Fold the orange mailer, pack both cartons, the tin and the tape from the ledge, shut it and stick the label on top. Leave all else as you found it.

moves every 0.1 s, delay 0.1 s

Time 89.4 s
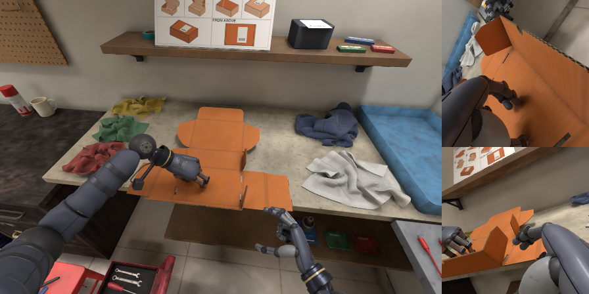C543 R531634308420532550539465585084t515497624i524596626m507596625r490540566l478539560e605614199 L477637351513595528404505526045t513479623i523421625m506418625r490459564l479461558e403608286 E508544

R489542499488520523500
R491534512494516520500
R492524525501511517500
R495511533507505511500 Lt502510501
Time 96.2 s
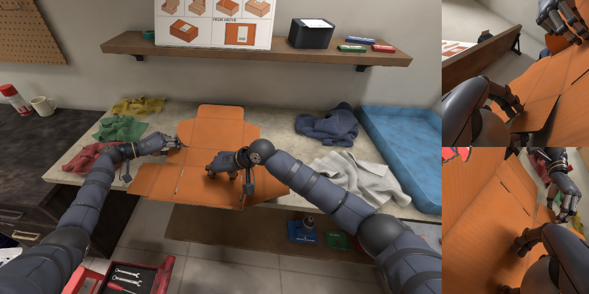C543 R503637356501596527402496520050t513516624i523580625m506581625r490541559l479540554e586599289 L455632387555568548426567490025t514474624i523433625m506434625r490460566l479461559e414613288 E508544

Rr500500503l500500502 L517477488489497511500t501499500
Rt503497501i501503501l500500502 L521484489489497510500t501498500
Rt503496501 L524489489490498508500e489489503
Rr499500502l501499502 L526496489492499506500
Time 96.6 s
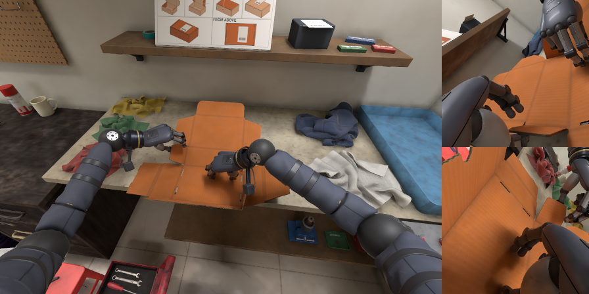C543 R503637356501596527402495520050t513516624i523580625m506582625r491541563l478540557e586600290 L464622380540584537417550476026t514474624i523433625m506434625r490460566l479461559e404609285 E508544

Rm500501500 L527502490494499505500t502498500
Ri500503500r500500501 L527507493496499505500t502498500
L527510495497499505500
L524514498497499504500t502498500
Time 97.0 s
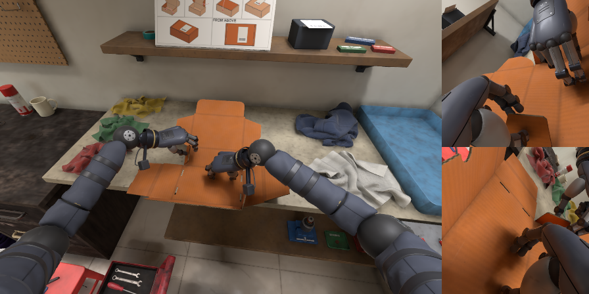C543 R503637356501596527402495520051t513516624i523580625m506583625r490541564l479539558e586600290 L474624377533589532414542472025t515473624i523433625m506434625r490460566l479461559e405609287 E508544

L519516501498499504500
Rr500500501 L515518502498499503500
L512519503498500503500m500504499
L506513503t502497500m500504499
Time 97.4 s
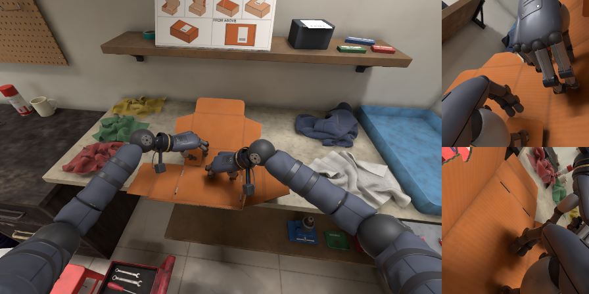C543 R503637356501596527402495520051t512516624i523580625m506583625r490541565l479539558e586600290 L481631376527592529412536469025t515472625i523433625m506432625r490460566l479461559e410610289 E508544

L500503501t501503500i500496500m500497500
L494492494t501511500i500490500m500490500
L490481488t500514500
L487474484t500512500
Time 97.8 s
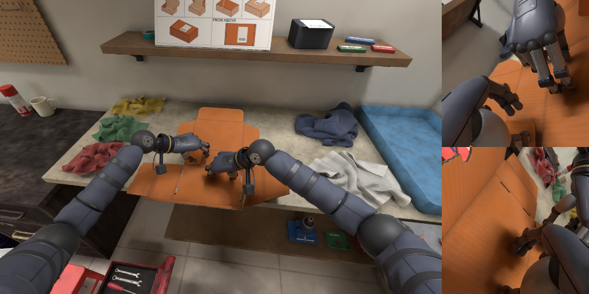C543 R503637356501596527402496520051t513516624i523580625m506583625r490541565l479539558e586600290 L480628373526592529411535470040t516481625i523425625m506426625r490460566l479461559e408610288 E508544

L484471482t499506500
L474477479499498499500t499500500
L462484477498496497500t499497500
L456486475498496496500
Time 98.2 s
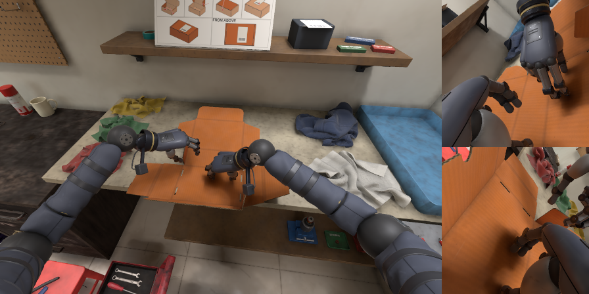C543 R503637356501596527402496520051t513516624i523580625m506583625r490541565l479539558e585600290 L470618365526592530413536467047t516485625i523424625m506424625r490460566l479461559e399607283 E508544

L454486474498496496500
L454489473498495496500
L457495470497494496500e474488453
L465510466496493494500e490504446
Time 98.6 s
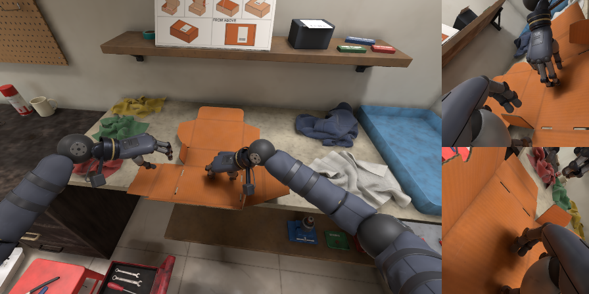C543 R503637356501596527402496520051t513516624i523580625m506583625r490541565l479539558e586600290 L451612352530591530418540460044t515483625i523424625m506424625r490460566l479461559e383600265 E508544

L475523466496492493500
L486519480498494496500
L495508495
L499503502499499500500
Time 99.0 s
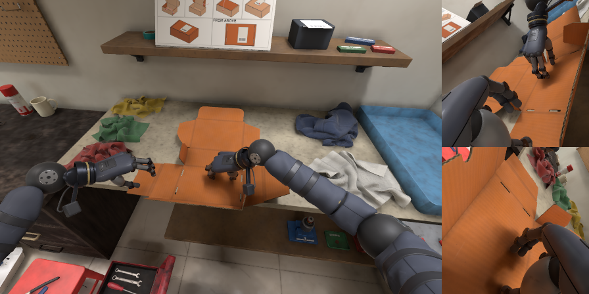C543 R503637356501596527402496520051t512516624i523580625m506583625r490541565l479539558e586600290 L442618340534589530425545451044t515483625i523424625m506424625r490460566l479461559e382603245 E508544

hold
hold
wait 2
L501501502
L501502503
